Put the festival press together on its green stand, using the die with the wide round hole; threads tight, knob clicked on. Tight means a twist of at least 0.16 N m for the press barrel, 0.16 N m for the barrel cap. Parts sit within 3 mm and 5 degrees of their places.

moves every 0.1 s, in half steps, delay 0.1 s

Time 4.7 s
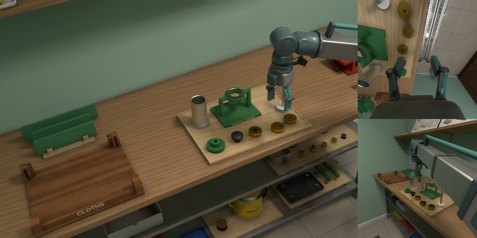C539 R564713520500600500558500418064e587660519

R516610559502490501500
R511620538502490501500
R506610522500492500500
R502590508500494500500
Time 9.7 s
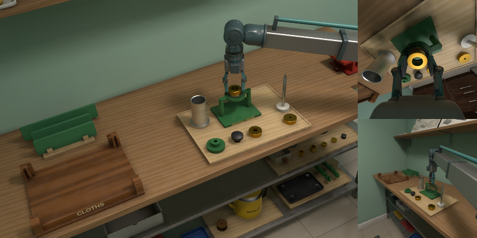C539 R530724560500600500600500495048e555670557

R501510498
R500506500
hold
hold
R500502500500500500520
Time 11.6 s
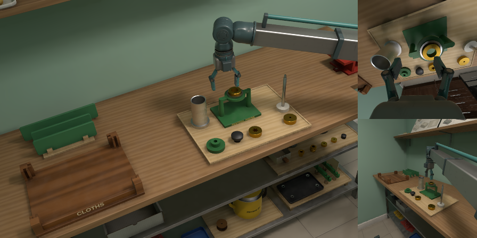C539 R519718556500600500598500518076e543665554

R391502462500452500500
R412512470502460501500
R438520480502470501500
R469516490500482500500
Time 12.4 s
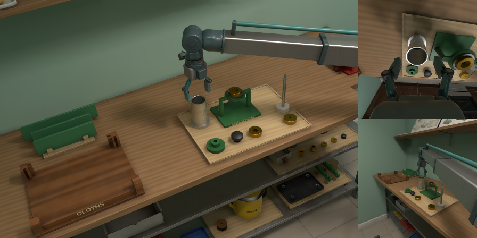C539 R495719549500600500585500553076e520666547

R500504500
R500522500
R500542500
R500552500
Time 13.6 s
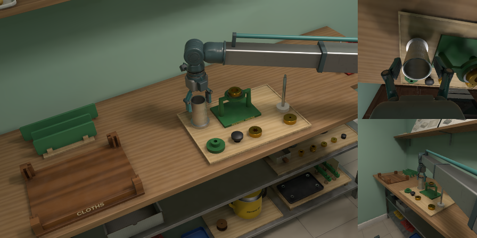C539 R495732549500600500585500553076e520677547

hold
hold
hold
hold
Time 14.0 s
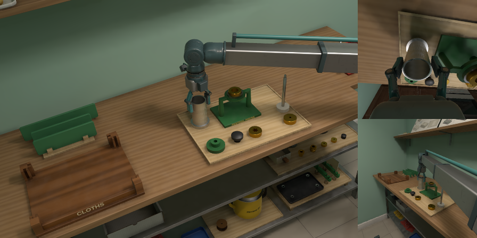C539 R495732549500600500585500553060e520678547

hold
hold
hold
R500480500500496500500
R500458500500488500500
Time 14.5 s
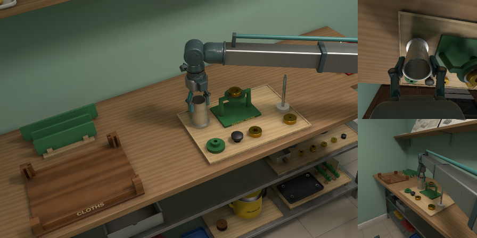C539 R495732548500600500585500553057e520678547

R502422501500480500500
R504396500500472500500
R513384505500468500500
R526382510500468500500
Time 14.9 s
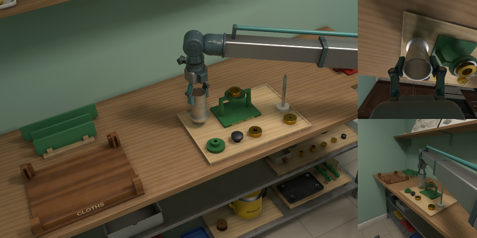C539 R495721549500600500579500562057e520667547

R550396516500468500500
R572412523500468500500
R593442531500466500500
R605468533500466500500
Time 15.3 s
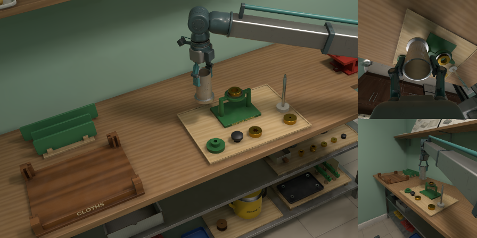C539 R503702551500600500565500576057e528650549

R612490537500466500500
R610502536501468498500
R590512531501474498500
R562516520501480498500
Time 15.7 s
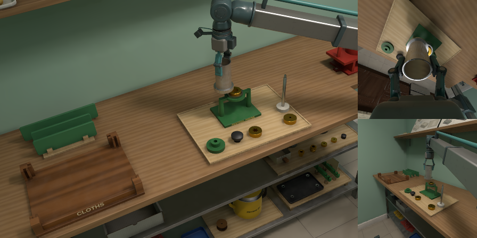C539 R522698558500600500547500588057e547648555

R533514511
hold
hold
R500498500
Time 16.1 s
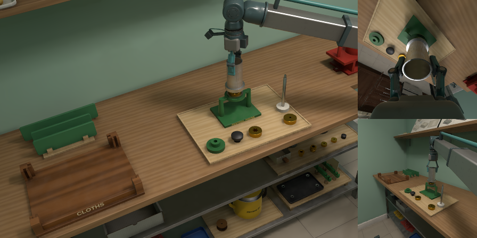C539 R530701560500600500539500592057e554650557

hold
R500500500
R498510499
R498520499
R499526497
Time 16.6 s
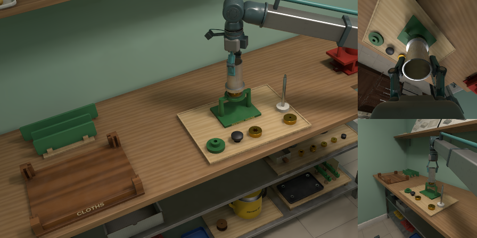C539 R530702560500600500540500592057e554650557

R501526498
R500522500
R500516500
R500510500
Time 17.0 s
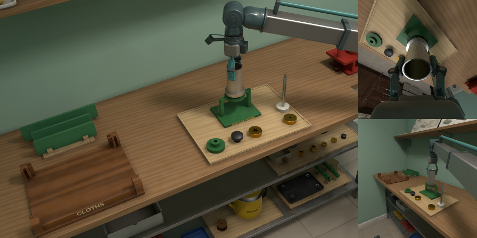C539 R530706560500600500540499592057e554655557

R500506500
hold
hold
R500502500499544502500
R500502500499590502500
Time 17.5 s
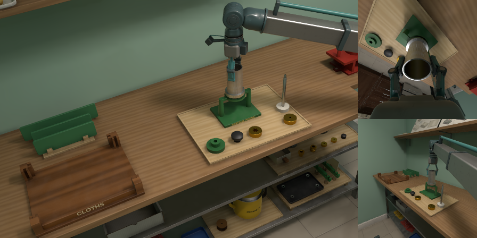C539 R530707560500600500540499592057e554656557

R500502500500622500500
R499502502498632499500
R499502502499634502500
R499502502499634502500
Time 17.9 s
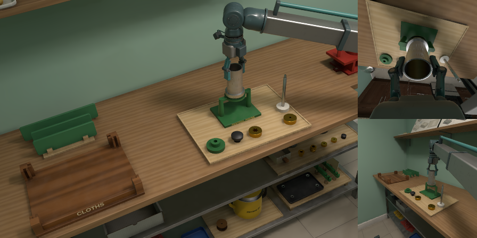C539 R530707560500600500586500551057e554656557

R499502502500632500500
R499502502500632500500
R499502502500634500500
R499502502500634500500
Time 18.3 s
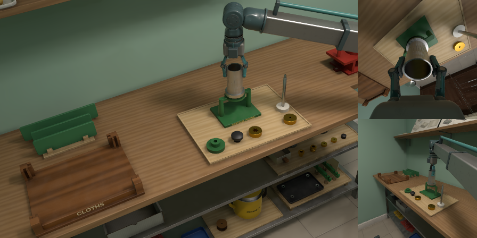C539 R530707560500600500596500472057e554656557

R499502502500634500500
R499502502500632500500
R499502502502632501500
R499502502502634501500
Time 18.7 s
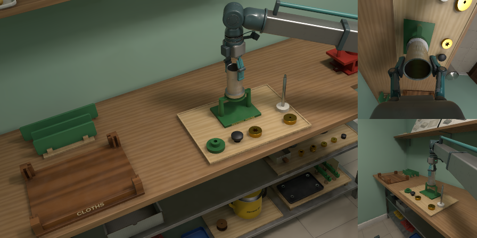C539 R530707560500600500545500411057e554656557

R501502503500634500500
R501502503500634500500
R501502503500634500500
R501502503500634500500
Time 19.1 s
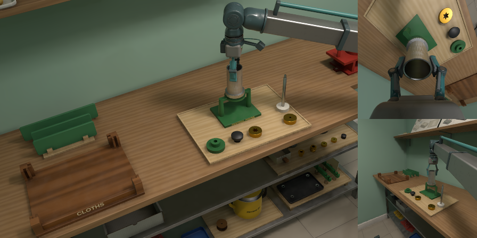C539 R530707560500600500465500406057e555656557

R501502503500632500500
R501502503501632498500
R501502503501634498500
R501502503501634498500
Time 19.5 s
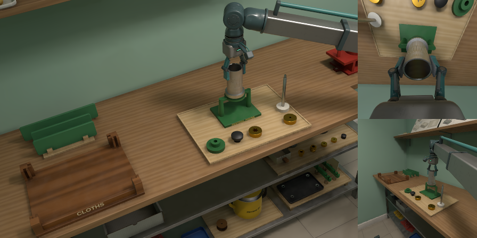C539 R530707560500600500408500461057e555656557

R501502503501634498500
R501502503501634498500
R502502501501634498500
R502502501501632498500
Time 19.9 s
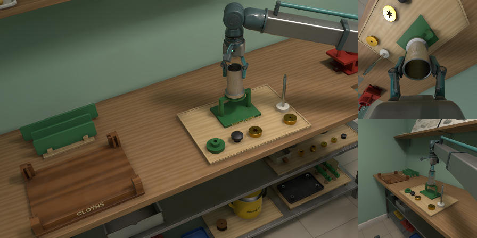C539 R530707560500600500409500541057e555656557

R502502501501632498500
R502502501500626500500
R502502501500588500500
R502502501498544499500
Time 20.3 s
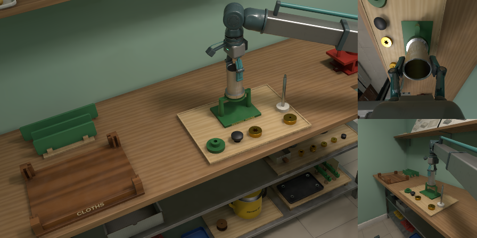C539 R530708560500600500467500594057e555656557

hold
hold
hold
R502502501498500499512
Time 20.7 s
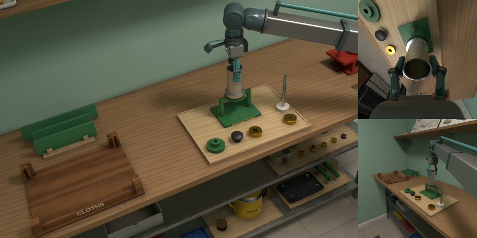C539 R530708560500600500486500599057e555656557

hold
hold
hold
R500500500500500500500
hold
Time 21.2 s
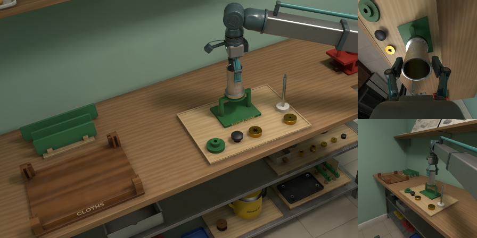C539 R531708560500600500486500599069e555656557

R498500499500492500500
R498500499500454500500
R500500500500412500500
R500500500500382500500
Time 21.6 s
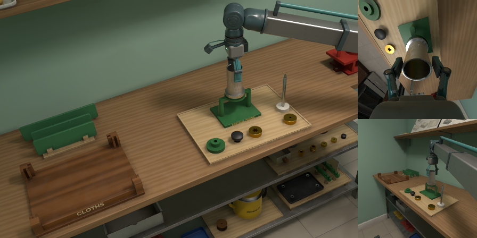C539 R530708560500600500478500598069e555656557

R500500500500372500500
R500500500500368500500
R500500500500368500500
R500500500500368500500
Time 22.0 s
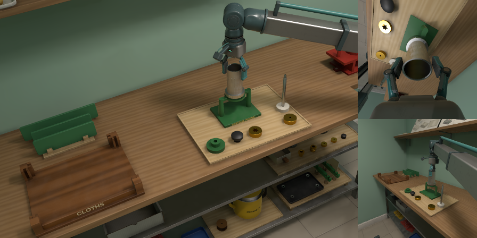C539 R530708560500600500417500556069e555656557

R500500500500368500500
R500500500500368500500
R500500500500368500500
R500500500500368500500
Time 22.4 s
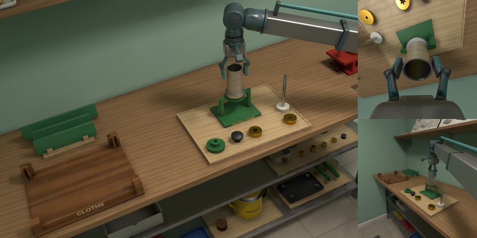C539 R530708560500600500402500478069e555656557

R500498500500368500500
R500498500500368500500
R500500500500368500500
R500500500500368500500
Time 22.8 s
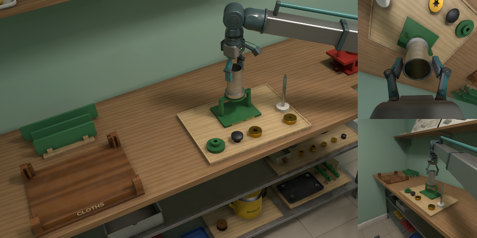C539 R530708560500600500449500414069e555656557

R500500500500368500500
R500500500500368500500
R500500500500368500500
R499500502500368500500
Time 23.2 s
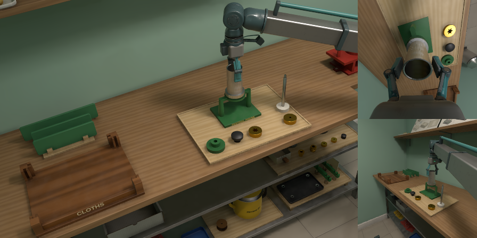C539 R530708560500600500527500404069e555656557

R499500502500368500500
R500500500500368500500
R500500500500376500500
R500500500500414500500
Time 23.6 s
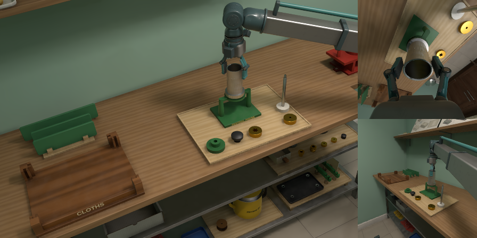C539 R530708560500600500588500453069e554656557

R500500500500456500500
hold
R500500500500498500475
hold
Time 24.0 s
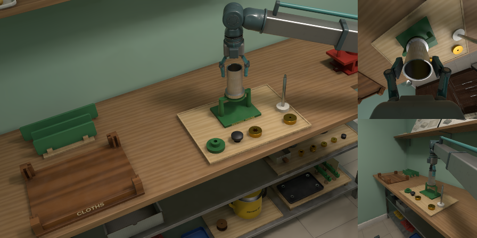C539 R530708560500600500600500490069e554656557

hold
hold
hold
hold
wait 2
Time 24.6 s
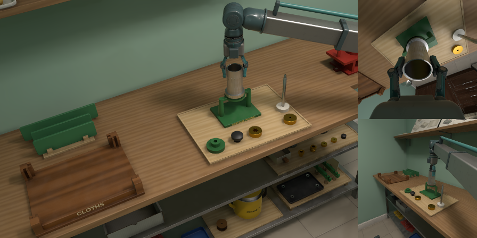C539 R530708560501600500599499490057e554656557

R500500500502508501500
R500500500502544501500
R500500500500588500500
R500500500499618502500
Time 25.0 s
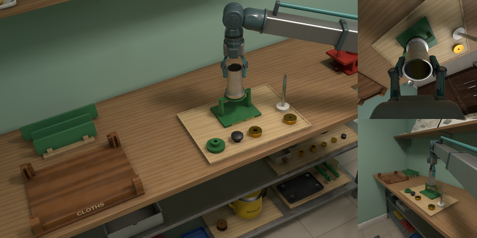C539 R530708560501600500598500482057e554656557

R500500500499628502500
R500500500500630500500
R500500500502632501500
R497500501502632501500
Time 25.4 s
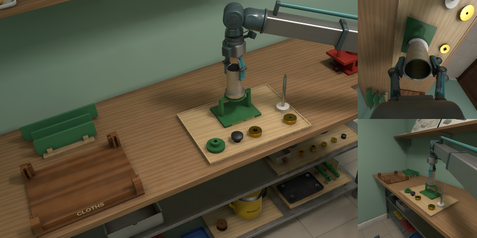C539 R531708560500600500560499420057e554656557

R497500501500632500500
R497500501500632500500
R499500502500632500500
R499500502500632500500
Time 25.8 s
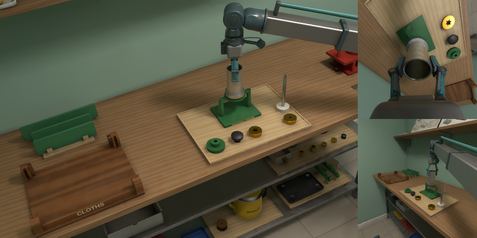C539 R531708560500600500483500402057e555656557

R499500502500632500500
R499500502501632498500
R499500502501632498500
R498500504501632498500
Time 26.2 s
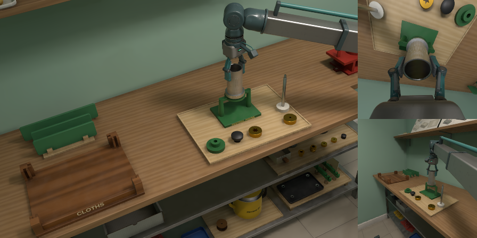C539 R530708560500600500417500445057e555656557

R500500504501634498500
R500500504501634498500
R501500503501632498500
R501500503501632498500
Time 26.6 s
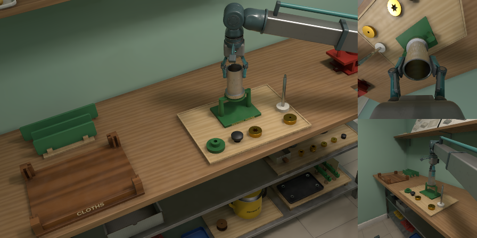C539 R530708560500600500403500523057e555656557

R501500503501632498500
R501500503501632498500
R501500503501624498500
R501500503498588499500
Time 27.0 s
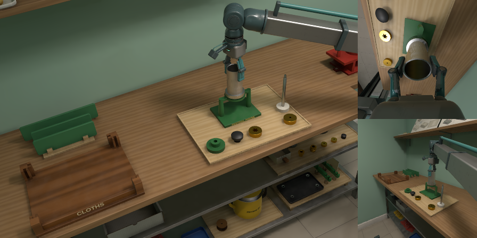C539 R530708560499600500450500586057e555656557

hold
hold
hold
hold
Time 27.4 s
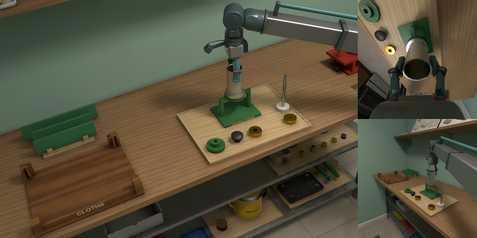C539 R530708560500600500486500599057e555656557

R502500501498500499512
hold
hold
hold
hold
